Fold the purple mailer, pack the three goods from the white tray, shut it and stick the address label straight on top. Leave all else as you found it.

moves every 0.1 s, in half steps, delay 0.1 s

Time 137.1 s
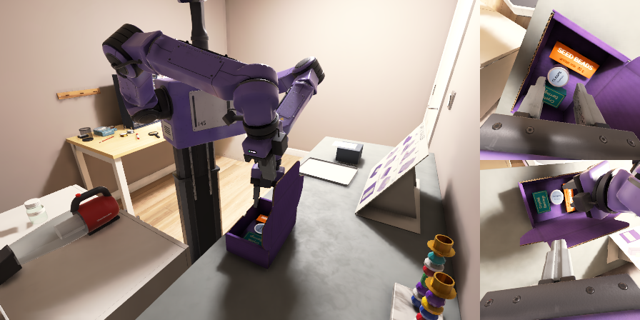C524 R518565376517594530550466580000e438496402 L517608406492600495598506480045e560516473

L513500523497454511495
R511500509 L512502522499454513500
L512502520499454513494e520486528
L512504522499454513500e520488526
L515504523499454511494e516484527
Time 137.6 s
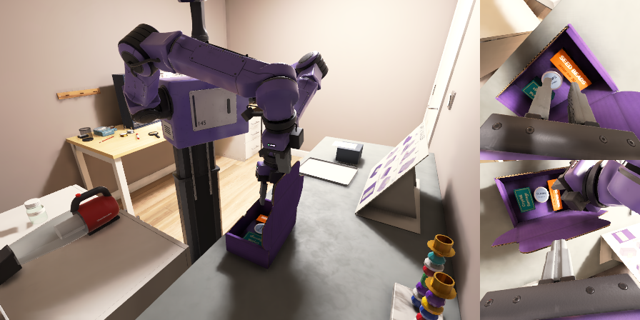C524 R526566383518594529550466580000e444496405 L519609411487599490598515513028e564512478

L515502523499452511500e513480525
R501500502 L513502523499452511495
L512502522497452511500
L512504522497454511494
L512504522497454511500
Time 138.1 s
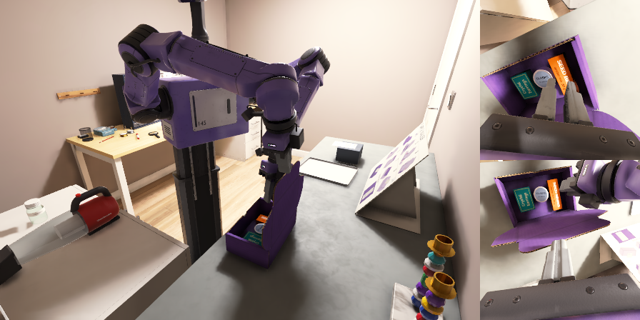C524 R526566383518594530549466580000e444496405 L522609415484597484587522544017e566508483

L515504523499454511497
L515506523499454511500e497476518
L514508521499454511494
L509512516497454511500
L505516511497456511500
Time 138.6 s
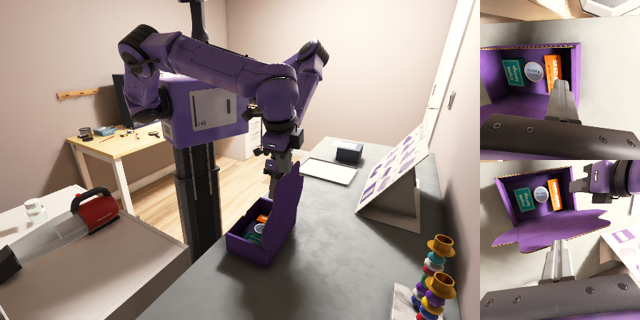C524 R526566383518594530549466580000e444496405 L525610420483596476567529569000e566502487

L504520505491468513500
L501520502485482514500
L500520500479494514500
L500518500479498514500
L501512502484500511500
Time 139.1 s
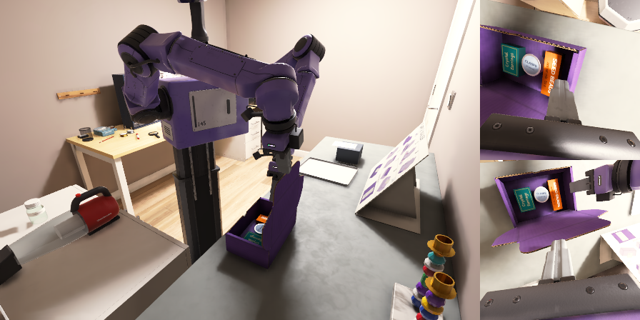C524 R526566383518594530549465580000e444496405 L526614421480592466548540578000e561498486

hold
hold
hold
hold
hold
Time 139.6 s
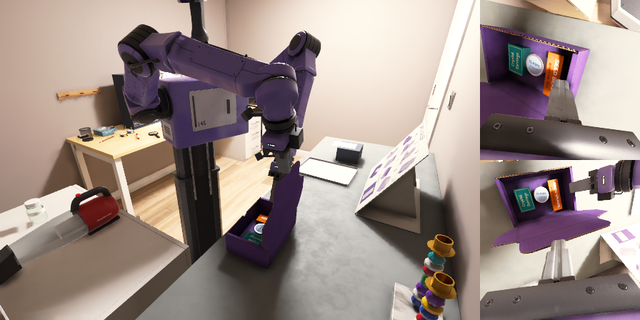C524 R526566383518594530549466580000e444496405 L526615421475588459546548575000e557495484

R500506500
R502512499
R502520499
R501522502
R484520511
R468516519e463484494
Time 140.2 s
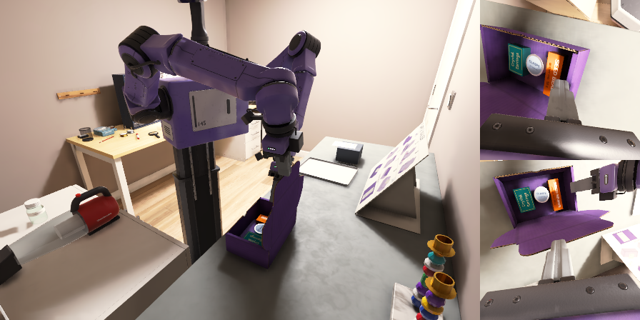C524 R526568384518594530549466580000e444497404 L526615421475588459546548575000e557495484

R457514526
R454518527
R455526527
R457536526
R461550523
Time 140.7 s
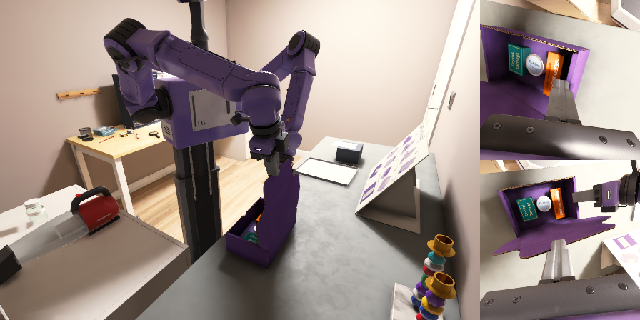C524 R519570388519594529549465580000e436492404 L526615421475588459546548575000e557495484

R466566520
R477578513 L500508500
R489576505
R498560501
R503550497
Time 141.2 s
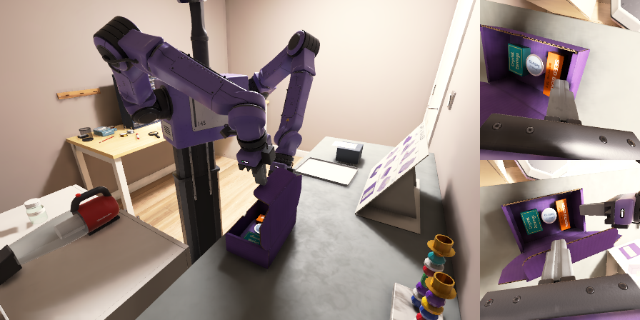C524 R512580392518594530549465580000e432492403 L526615421475588459546548575000e556495484

R509542493
R514538492
R512528492
R503514497
R475486515
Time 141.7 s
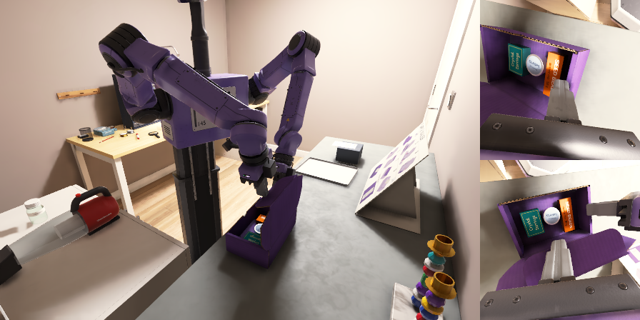C524 R514588392518594530549466580000e435496401 L526615421475588459546548575000e557495484

R446466523502500499500
R428466493503500497500
R421482447507500496500 L502502501
R424498405509500495500 L515474510
R431508386511498495500 L532444525
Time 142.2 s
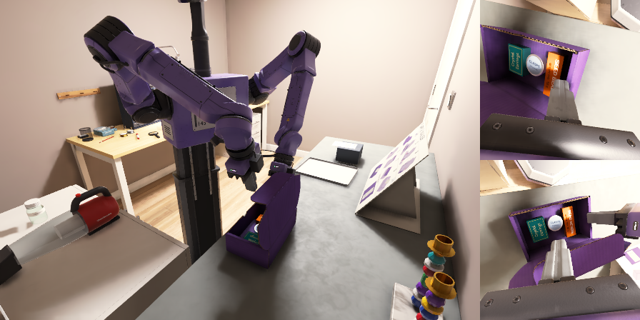C524 R504584392519593531549464579000e426492401 L526615421475588459546548575000e557495484

R453516380511498495500 L558426538
R477522380511498495500 L581428553500500500500
R507530380509500495500 L594436557e589540658
R534536383 L600442545e569546647
R567540403503500497500 L596446509e547546603
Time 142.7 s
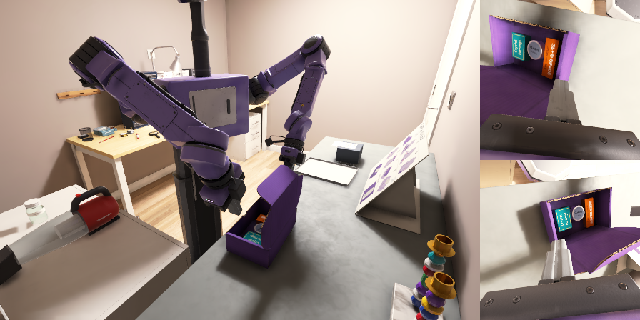C524 R496586368522590538546456577000e422504393 L537602428476588459545548575000e575499508

R587538431 L586450474502500499500e526534551
R575528465 L559464465e514524513
L530480475e506510498
hold
R504498501
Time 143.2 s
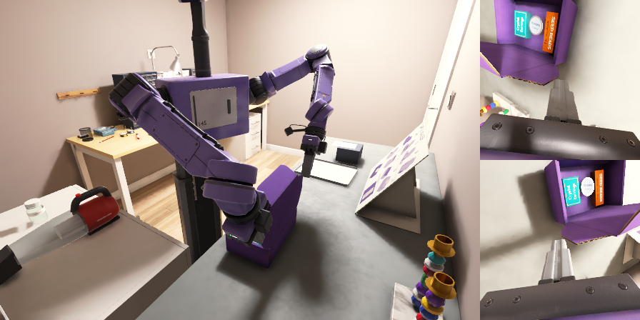C524 R508593354523589540546454576000e440521391 L552594426476588460545547576000e582505521

L498498501
hold
hold
hold
hold
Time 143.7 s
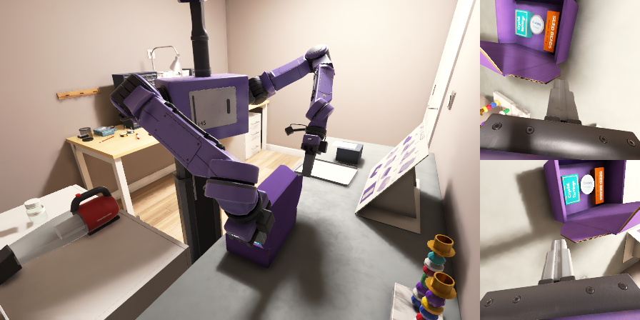C524 R509593354524589540546454576000e440521391 L552593426476588460546547576000e582505521

R501498502 L499500502
hold
hold
hold
hold
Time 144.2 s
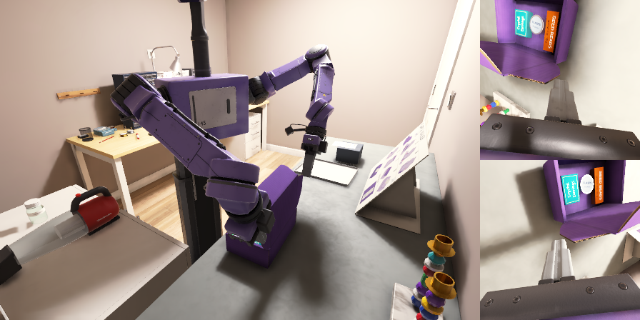C524 R509593354524589540546454576000e440521391 L552594426476588460546547576000e582505521

hold
R501500510 L493496491
R501500520 L486494487
R491500527 L475494492
R477500529 L466498505
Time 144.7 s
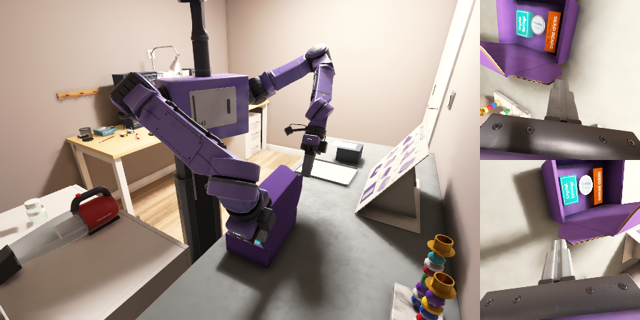C524 R509593356524589540546454576000e440520391 L551593425476588460546547576000e581505520

R468502527 L462500513
R468502527 L462502514
R472502535 L459502509
R476504542 L451504503
R479508553e459472503 L443506495
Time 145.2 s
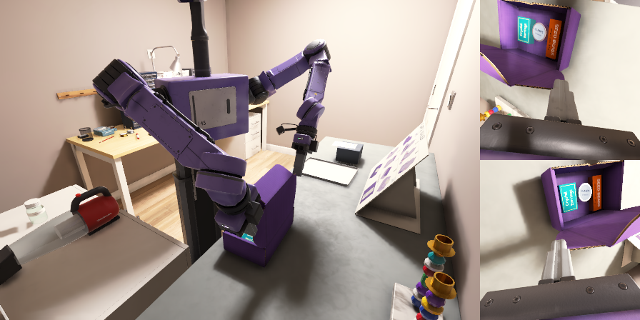C524 R503593361524589539546455576000e432513391 L544593427477589460546546576000e579501518

R484510562 L439508488
R489514565 L439514481e473480445
R494518562 L442518479e470482442
R499520558 L448520475e467484441
R502518551 L454518475e466486443
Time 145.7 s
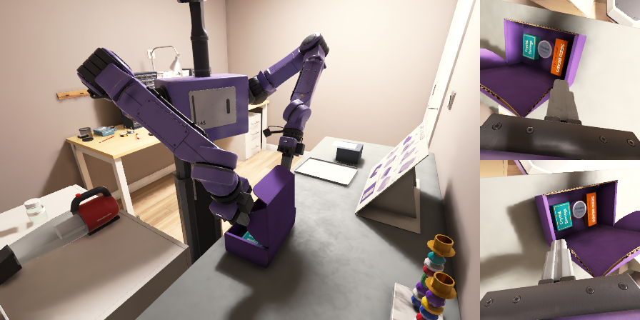C524 R500595372524589539546454576000e425508392 L532595425476588460546547576000e573496509

R500514537 L468514482e476490459
R498506515 L486506494e489496482
R490498480 L513498517
R484492450 L540492539
R493484429 L561484541
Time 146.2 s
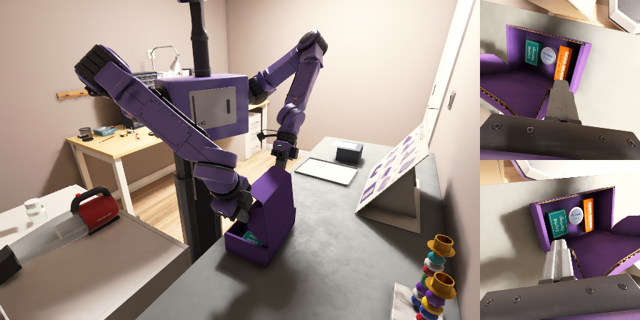C524 R499597376524589539546454576000e424506392 L529597424476588460546547576000e569494503

R508476425 L572478530
R535472432 L575472502
R557472449 L572472476
R564480491 L538480450e516528489
R558490530500502500500 L501488435
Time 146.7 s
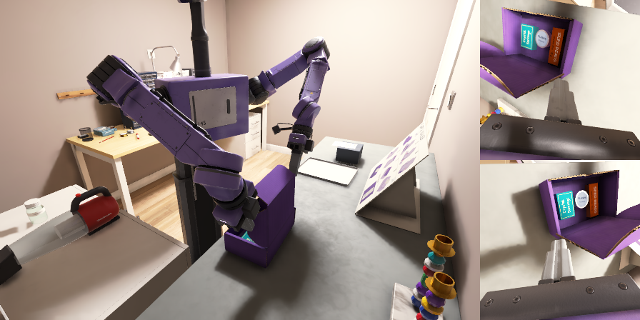C524 R504592363523589540546454576000e430511391 L542592426476588459546547575000e577499516

R545496550 L475496438
R530498548 L470496450
R517498533 L479496468
R505500519 L486498485498500501500
R485504521 L477506506
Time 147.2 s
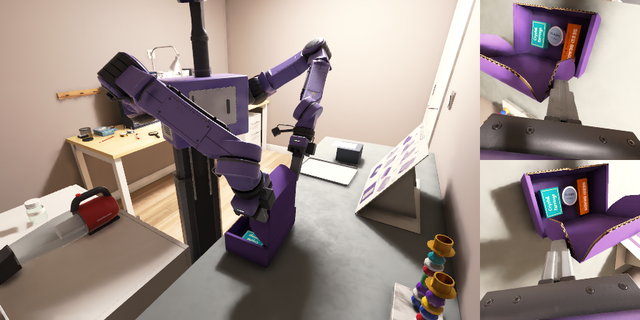C524 R511591370524589539546454576000e435510393 L539591416476589460546546576000e576500507

R460510530 L456512522
R444518538 L443518532
R439526542 L435526534
R444534538 L440532531e465470470
R451542534 L447540527
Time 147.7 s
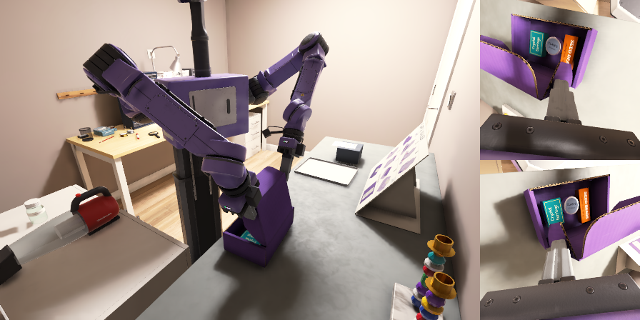C524 R503594376524589539547454576000e428506393 L531594421477588459546547575000e571495505

R460546530e467506493 L456544522
R466548526 L462546519
R471550522 L467548515
R474552520 L472548512
R478554518 L476552511
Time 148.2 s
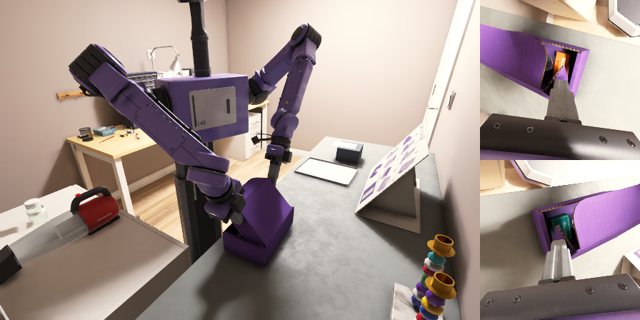C524 R495602381524589539546454576000e421506392 L523602426476588459546547575000e561489496

R481554515 L479552508
R487552512 L485550504
R491548511 L488546501
R494534508 L494532500
R497520503 L499520502
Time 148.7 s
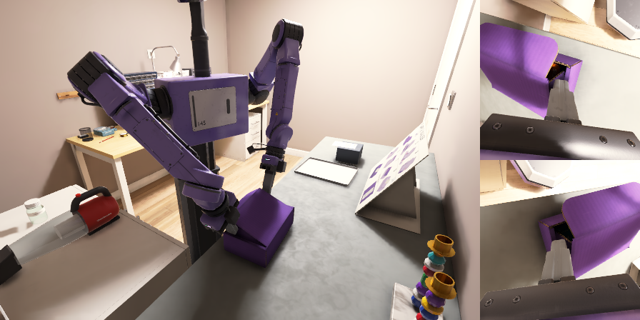C524 R492612383524589539547454576000e421509390 L519612427476588460546547576000e542486483

R489508489 L509508516
R479504470 L519504532
R469502455 L530502548e499490513
R472498443 L529496554
R509482442 L506466550
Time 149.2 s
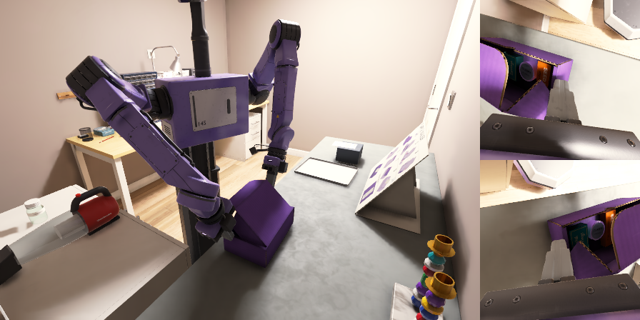C524 R489613378524589540546454576000e419512389 L522613432476588459546547575000e538486481

R554464442 L474430542
R593450445 L448404531
R608446456 L437396519
R610454493 L430414486
R607466533 L426438448
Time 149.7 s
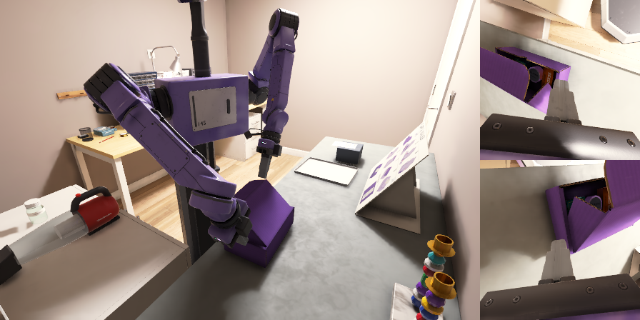C524 R501606367524589540546454576000e428515389 L516599440476588459546547575000e540476496

R595480574 L426466412
R583492598 L425482394e509538435
R574496612 L428492387e502546423
R568498612 L431494392e496546424
R547498582 L452496424
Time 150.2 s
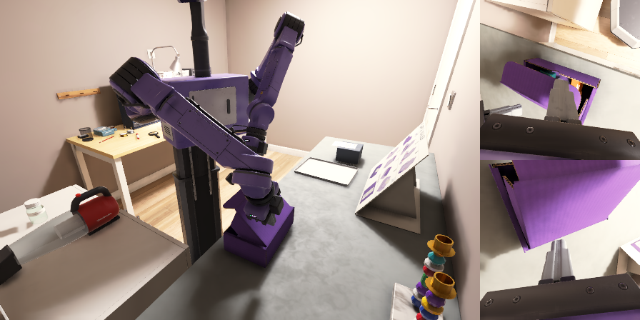C524 R519602383524589540546454576000e440513394 L501592422476589460546547576000e544480493

R527498546 L472498458
hold
hold
hold
hold
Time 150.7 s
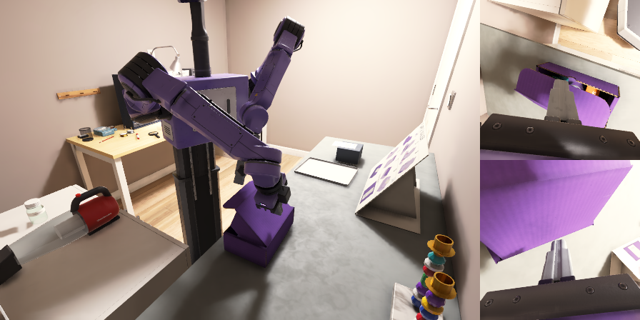C524 R524602391524589539546454576000e444510396 L496592414476588460546547576000e543484486

Le494496500
Le480490501
Le467484501
Le461482502
Le463484502
Le466486503
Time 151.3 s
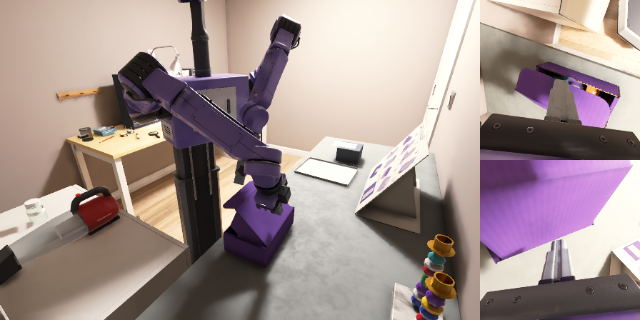C524 R524602391524589540546454576000e444510396 L496592414476588460546547575000e539482486

R491506505 L498506501
R478516510 L493518504
R471522514 L492534502
R473522514 L499550498
R482518509 L509556493
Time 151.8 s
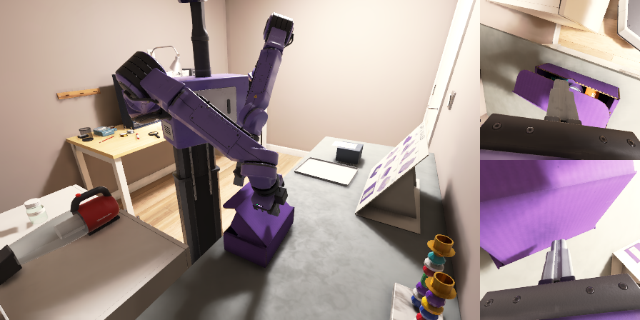C524 R522604392524589540546454576000e443510396 L496595415476588459546547575000e533481485

R491512505 L516554489
R495510504 L522548488
R495510504 L523542487
R495512504 L523538487
R495512504 L520536488
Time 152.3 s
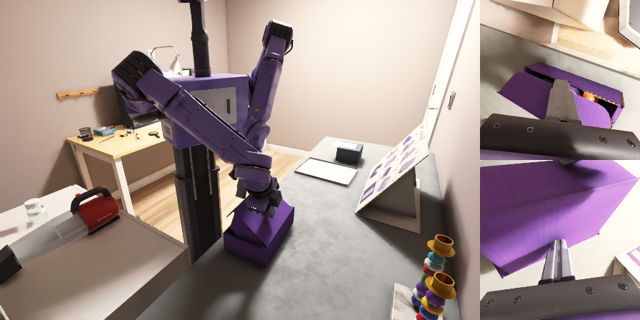C524 R519606393524589539546454576000e441510395 L498605413475588459546547575000e532487478

R495514504 L514532490
R495514504 L509528493
R495514504 L502526499
R495514504 L498524501
R493516504 L497520503
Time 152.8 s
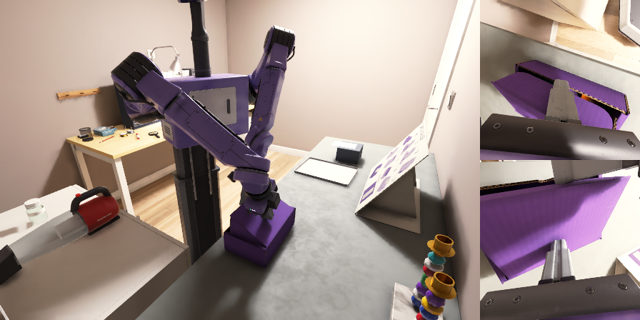C524 R518608394524589539546454576000e441510395 L500611411475588460546547575000e533492473

R493520504e496510495
R493524504e498514492 L494498508
R493526504e500514494 L486484518
R495528504e503514495 L487464537
R497528503e505516496 L492446560
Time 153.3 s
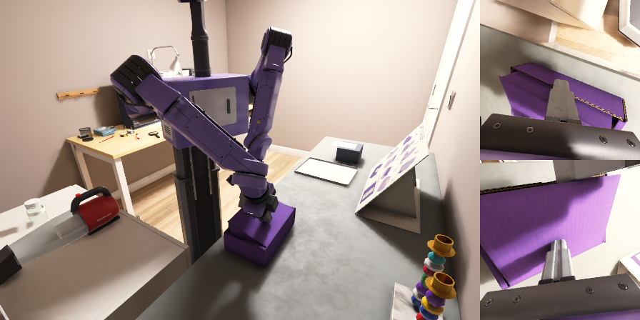C524 R517611395524589540546454576000e441512394 L499613413476588460546547575000e530492473

R498526501 L500448560
R500522500 L501464541500502500500
R500518500 L501484518
hold
R496494495
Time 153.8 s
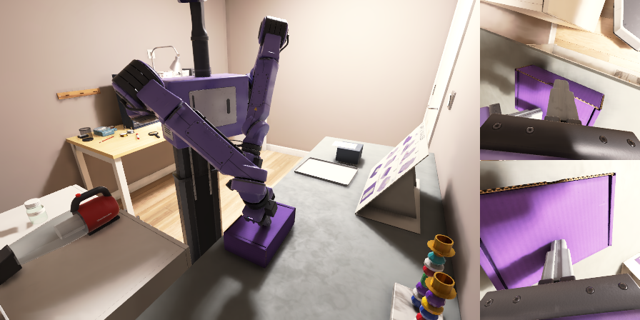C524 R517615395524589539546454576000e441514393 L498605422476588459546548575000e529483481

R489466484501500502510
R478448465493500506509
R466444443482500511509
R456452429472500518500
R451462420467500522509
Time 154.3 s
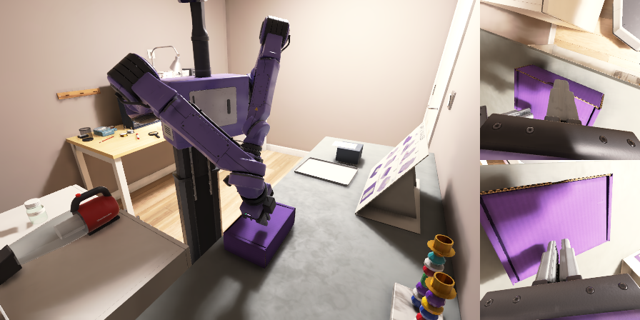C524 R514609390522590537547457577014e439509394 L498605422476588460546547575000e529483481

R451466418463500523500
R451468414463500523507
R450466414463500523500
R450466414463500523500
R459470433470500519500
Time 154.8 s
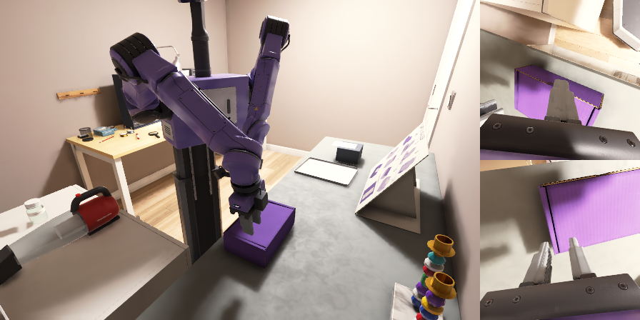C524 R504602374508599514552484584030e440499401 L498605422476588460546547575000e529483481

hold
R489492482
hold
R499500498
hold
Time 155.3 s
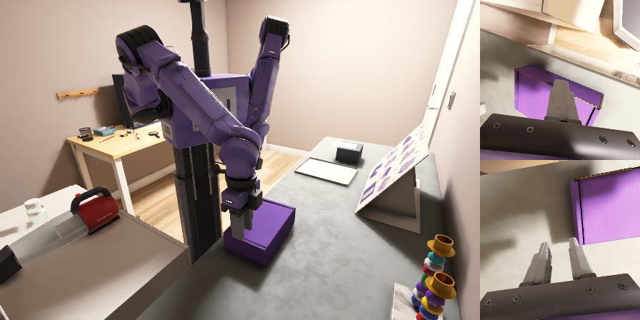C524 R499598365500600501552499585030e442496404 L498605422476588460546547575000e529483481

B499500501
B490500509
B474499521
R500496506 B458499534
B448498540
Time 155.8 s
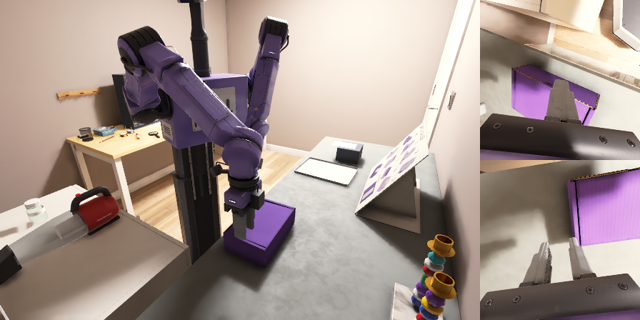C524 R501599368500600502550499587030e443496407 L499606425476588460544547577000e527483487

R495490514 L495494514 B445498542
B450498540
B462499530
B478500517
R503508489 L503506489
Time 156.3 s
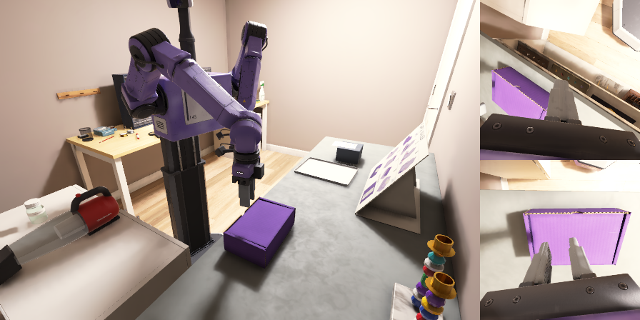C524 R503597398500600500538500593030e441496426 L493604454483588455533548581000e514483516

hold
L501502496
hold
hold
hold
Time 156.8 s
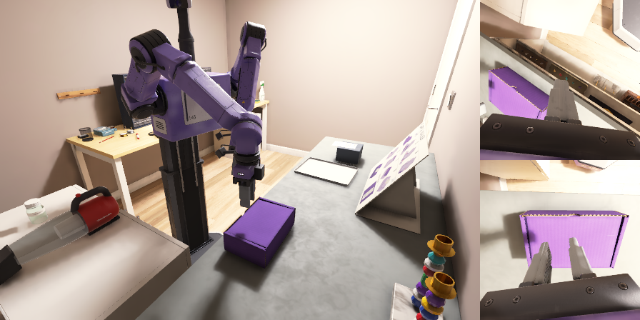C524 R503599398500600501537499593030e440496427 L493605454483588456533547582000e513483518

hold
hold
R497500466500506500500 L537502521499504496500
R493500436500510500500 L573504546500508492500
R489500408500514500500 L605506567500518484500
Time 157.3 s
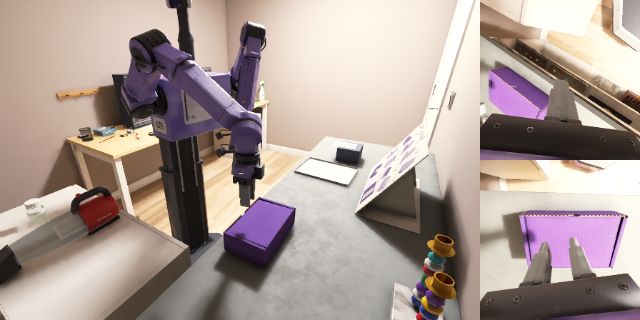C524 R503598398500600501537499593030e440496427 L493605454483588456533547582000e513483518

R488502397498516501500 L616508574500526477500
R487502394498518501500 L618508574498532471500
R487500394498518501500 L616506574499534467510
R486500396498516501500 L614506575499536465507
R486500402498516501500 L614504576499536465500
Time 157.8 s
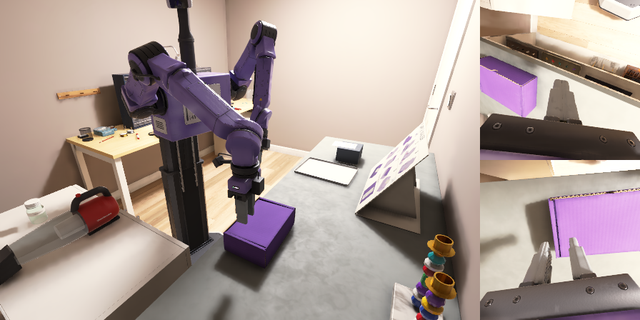C524 R501599378500600501547500588030e440504421 L516606468489590457553542574010e525481529

R491500430 L615504578499536467503e523492548
R495500460 L616502582499536467505e519492547
L613500585499536467500e514492544
R499500498 L609498588499536465500e512492542
L606496591499536465500e510492543
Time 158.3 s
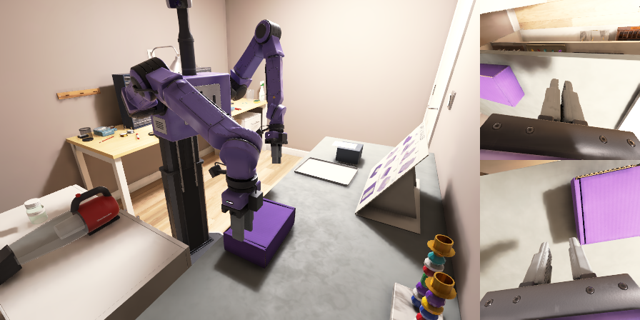C524 R499599365499600500553500585030e441513417 L539607484499590457578528556008e530480539

L604494592499534465504e510494545
L604492592499534465500e513496548
L603492594499534465500
L603490596499536465500
L601492597499536465505
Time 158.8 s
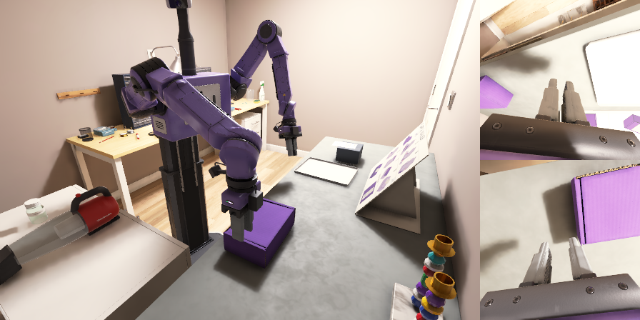C524 R499599364500600500553500585030e441512417 L560606502509588454593508535012e534479549

L601490597501536466500e522510565
L601490597501534466500e522514565
L603490596499534467500
L601490595499534467504
L601488595499536465500e523524537
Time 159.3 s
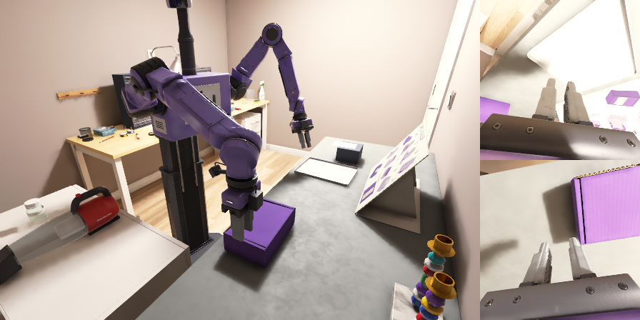C524 R499599365500600500553500585030e441512417 L580604521518585450598486510017e538481562

L601486595499536465500
L601486595499536467500
L602484592499534467505e531536531
L602482592499534467500e534540534
L602482592499534467500e536546534
